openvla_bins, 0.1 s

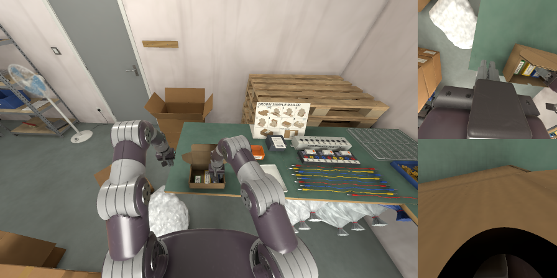R 47 251 909, 1 72 69, 100 0 -1, 49. L -230 149 843, 8 67 74, 99 -10 -2, 7. Base. Camera 838, 0 -71 -70

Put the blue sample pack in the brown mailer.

128 131 131 128 128 128 141 133 125 135 134 128 106 0 128 128 128
